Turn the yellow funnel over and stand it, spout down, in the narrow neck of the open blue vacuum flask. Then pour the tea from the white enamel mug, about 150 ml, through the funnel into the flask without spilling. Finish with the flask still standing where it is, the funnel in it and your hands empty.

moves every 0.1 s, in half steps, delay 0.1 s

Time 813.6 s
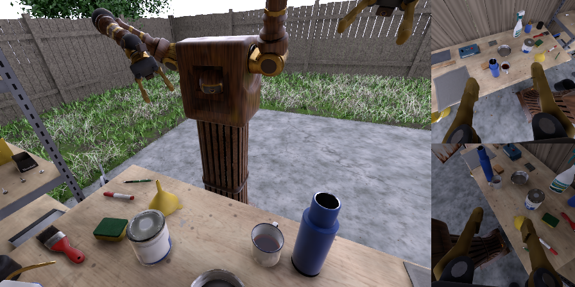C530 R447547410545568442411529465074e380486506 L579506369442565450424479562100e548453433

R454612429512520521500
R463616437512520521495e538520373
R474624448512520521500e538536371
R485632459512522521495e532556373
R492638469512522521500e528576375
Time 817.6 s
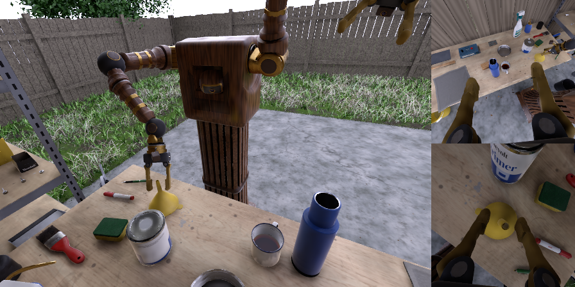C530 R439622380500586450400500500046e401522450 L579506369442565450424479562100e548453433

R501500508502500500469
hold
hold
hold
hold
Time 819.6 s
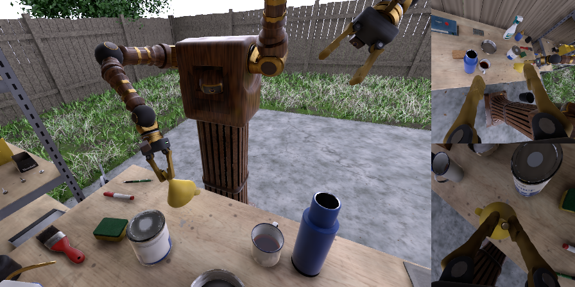C530 R453604372531585458408538510016e401515452 L564524365431561461427439531072e544458423

R562472473510512451500 L463548491530482524496
R560472473510510449500 L463546491530484524500
R560470473510510449500 L463546491530484524495
R558472473512510449500 L463546491528484526500
R560470473512510451500 L463544493528484526497
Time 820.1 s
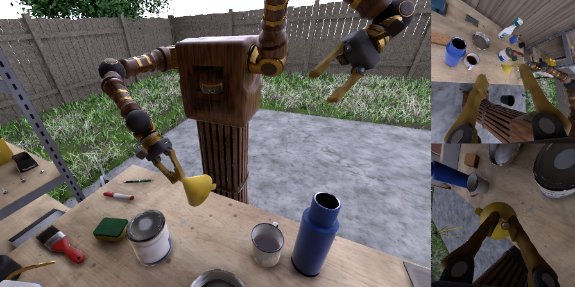C530 R464599366555574461426565520016e399529451 L557533362426557465437423509062e543462416

R558470473512510451500 L463542495528484524500
R556468476510512451500 L461538495530484524497
R548466476510512451500 L460534499530484524500
R542464479510512451500 L460530499530482524500
R537460481512512451500 L460526501530482524500
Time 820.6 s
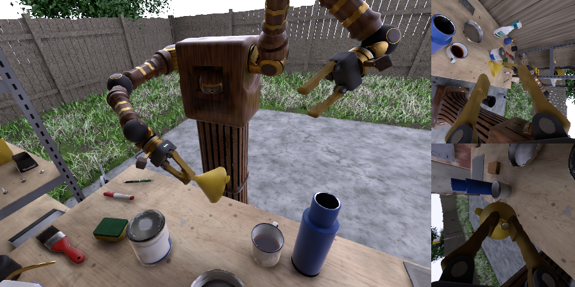C530 R475594360574556462453583531016e402543450 L548541361420551467451414487056e542466411

R531460482512510451500 L460524503530484524495
R529458484512510451500 L460524503530484526500
R525458484512510451500 L460524503530484526497
R523456484510512451500 L460524503530484524500
R523456484510512451500 L460524503530484524500e478530474
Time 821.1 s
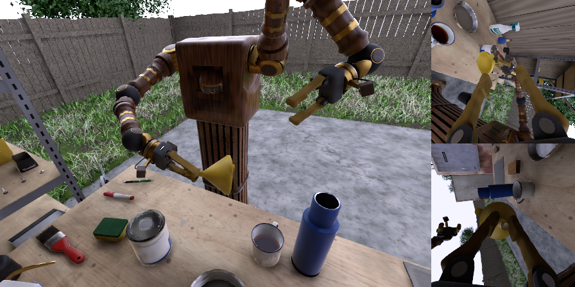C530 R480587355586533461484590541016e407554450 L540546360416543468468412464048e541468408

R523456486510512451500 L458524505530484524500e478530474
R521456486512512451500 L458524503528484524495
R521456484512510451500 L458524503530484524500
R521456484512510451500 L460524503530484524497
R521456486512510451500 L460522503530484524500
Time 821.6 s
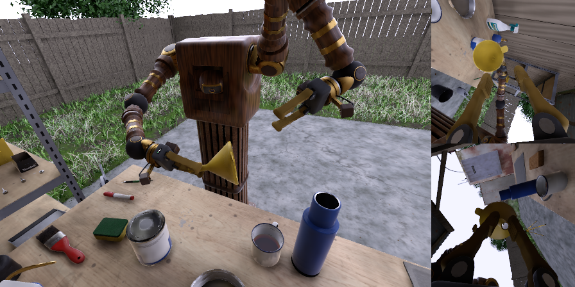C530 R484579351589507456517586548016e413562451 L531551360413536466487418445040e540471405

R521456486512512451500 L460524503530482524500
R521456488510510453500 L462522503528484524500
R517460489511510455500 L464522503526484522496
R517464491509508461500 L470518502524488520500
R514468495507508467500 L476516504519490517500
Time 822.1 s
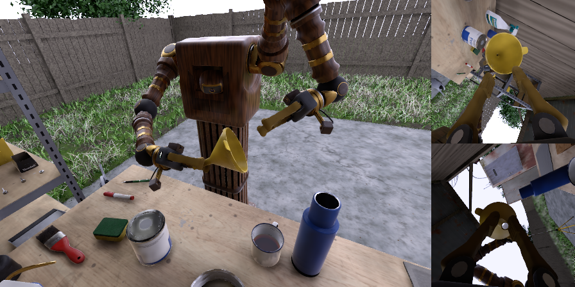C530 R487572347585483450545572552016e422569451 L523555360412529463507429430036e540474403

R510476499506506477500 L484510503513492511500
R508482503503504486500 L490506505508494505500
R504488506
L500502504
L502500504
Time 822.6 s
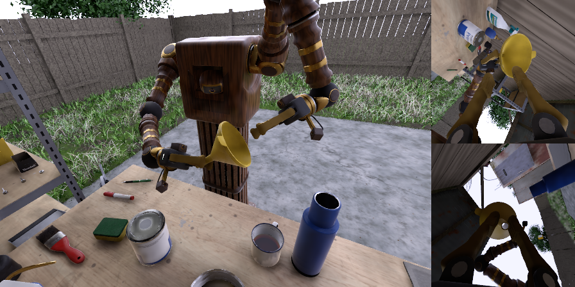C530 R489569345580474446556564553016e426573451 L520557360412526461514435425036e540475401

hold
hold
hold
hold
R503492510 L504498506
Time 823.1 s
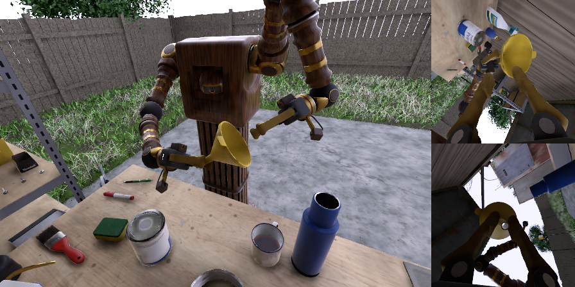C530 R489569345580474446556564552016e426573451 L520557360412526461514436425036e540475401

R503490508 L507498508
hold
hold
hold
hold
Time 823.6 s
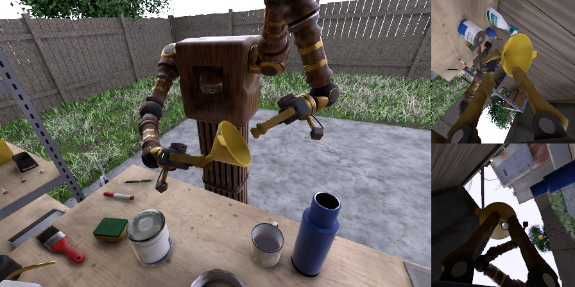C530 R489568345580474446556564552016e426572451 L520557360412526461514436425036e540475401

L490504497
L475510490500500502500
L456516481
L444520476502500502500
L442518476
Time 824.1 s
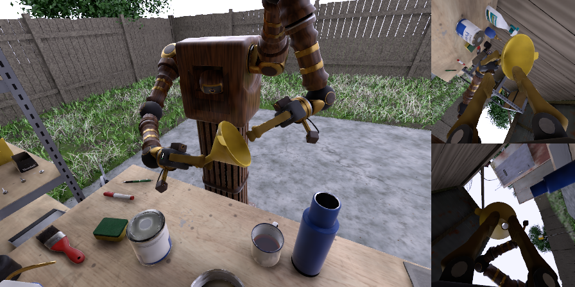C530 R489568345580474446556564552016e426572451 L516558358411525461515436425036e539476401

R505492512 L448516480
R505492512 L461512487
L471508490
hold
hold
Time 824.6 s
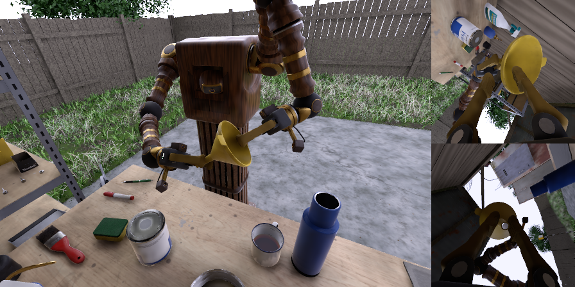C530 R489568345580474446556564552016e426572451 L507561354411525461515436424036e534478400

hold
L502500504500500500464
hold
hold
hold
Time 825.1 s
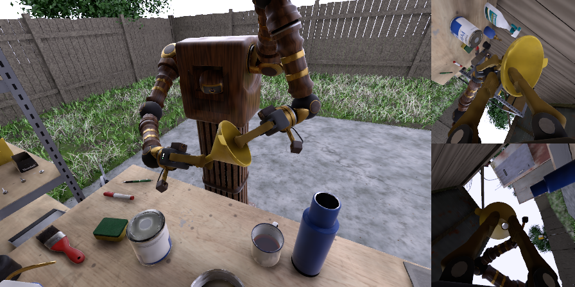C530 R489568345580474446556564552016e426572451 L506561354411525461515437424011e533478400

hold
hold
hold
hold
R503494508500500500529
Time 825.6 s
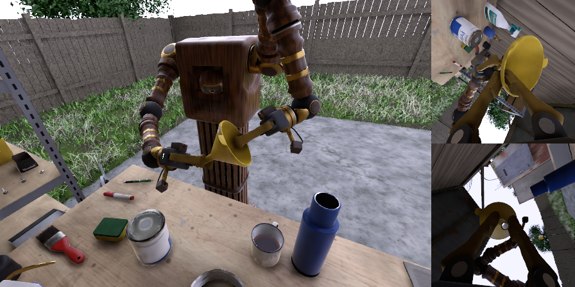C530 R489568345580474446556564552016e426572451 L506561354411525461515437424001e533478400

hold
hold
L502498504
hold
hold
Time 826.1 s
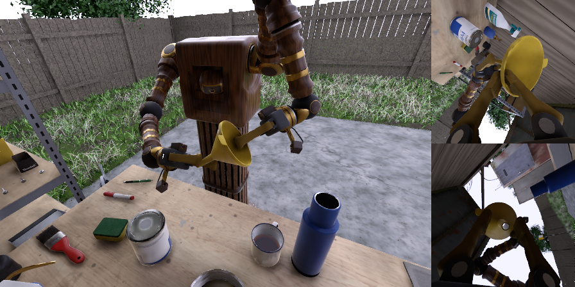C530 R489568345580474446556564552045e427572451 L506561354411525461515437424001e533478400

R501494512
R495496514
R485502519
R472506526
R459510535 L506498502500500496500
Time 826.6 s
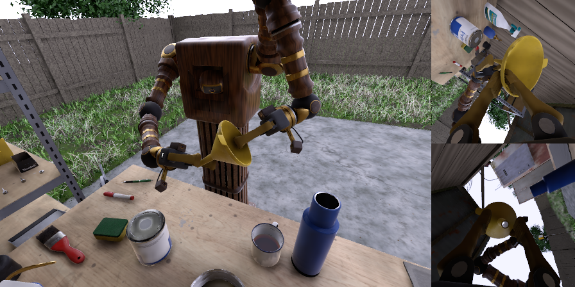C530 R488569346580474446556564552045e426573451 L506561354411525461515437424001e533478400

R449512544 L514498497498500494500
R447514546 L527496490497500486500
R449512544 L544492478494500478500
R459510539 L564488467493500466500
R467506535 L581486458493500458500
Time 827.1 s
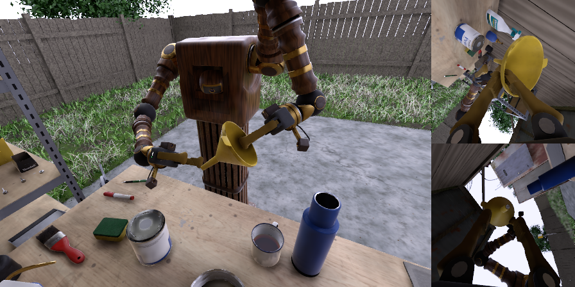C530 R478572353580474446556564552045e417576458 L510561351414531461510434425001e533477401

R472504532 L593484453490500453500
R474502530 L598482450490500451500
R474504528e500502502 L602480450490500449500
R476504528 L605478454490500449500
R476504528 L607476462490500447500
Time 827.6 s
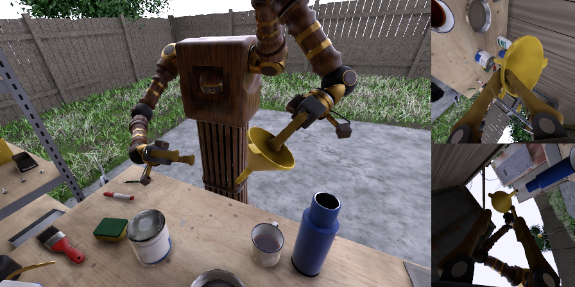C530 R472573358580474446556564552045e411578463 L527558342427554459489430429001e531474405

R476502528 L608474470490498449500
R476502528 L608472476490498449500e473522490
R476502528 L609470478490498449500
R478502526 L603472482492498452500
R482502523 L591474485493498456500
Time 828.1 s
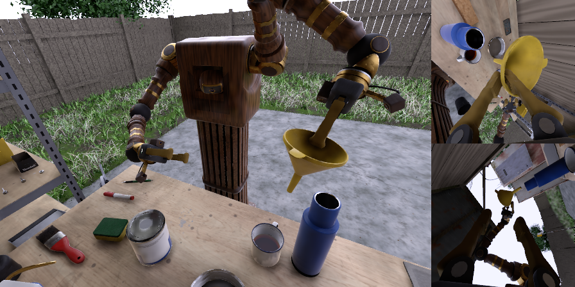C530 R467574362580474446556564552045e407580468 L548553335449573454466434433001e528474406

R485502519 L573478488495498466500
R491500515 L552484492496500476500
R495500510 L532490498497500484500
hold
hold
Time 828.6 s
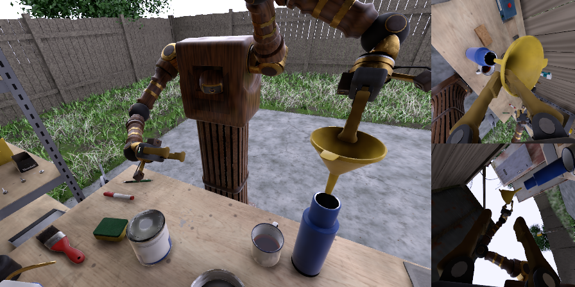C530 R465575365580474446556564552045e405581471 L559550333463580452454440435001e527475406

L504498504
hold
hold
L502514504
L502532504
L502560504
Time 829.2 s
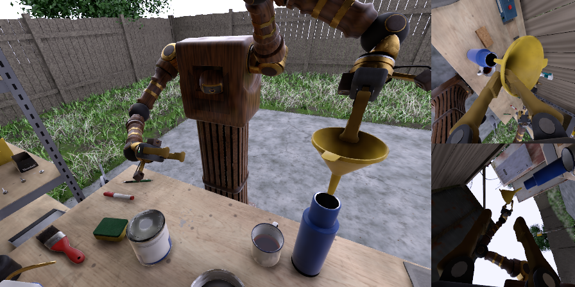C530 R465575365580474446556564552045e404581471 L559551333464580452453440435001e527475406

L502580504
L502590504
L502590506502500500500
L502574506
L502558506
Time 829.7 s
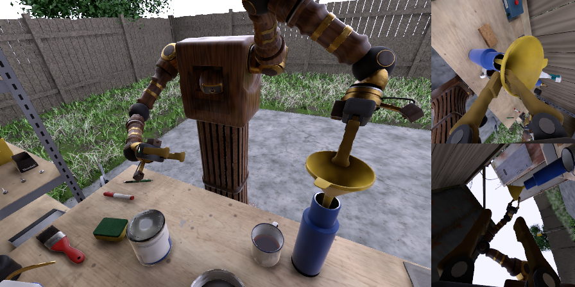C530 R465575365580474446556564552045e404581471 L559566333464580452453440435001e528481400

L502540506500500500500
L502526504
L502516504
hold
hold
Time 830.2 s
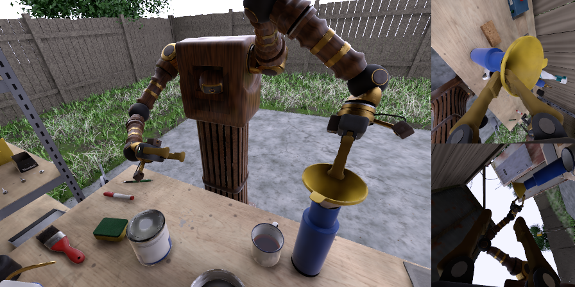C530 R465575365580474446556564552045e404581471 L559573333464580452453440435001e529485397

hold
hold
L502498504500500500521
hold
hold
hold
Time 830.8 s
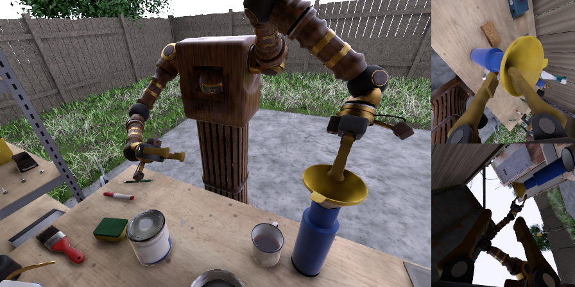C530 R465575365580474446556564552045e404581471 L559573333464580452453440435027e529485396

L504496506
L507492508
L511484513
L516470521
L522460530498502498500
L529452540496504498500
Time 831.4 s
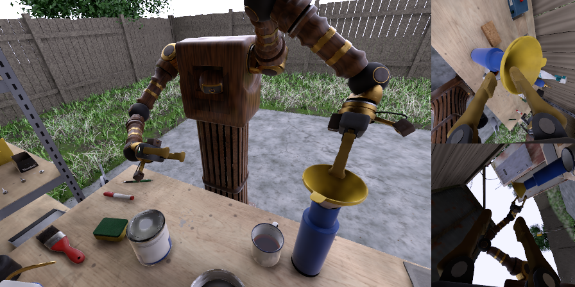C530 R465575365580474446556564552045e404581471 L560572334464580452453440435027e530484397

L536456545492506495506
L542468549485512489500
L546484551479516484513
L548500552472520478500
L548512552468524474506
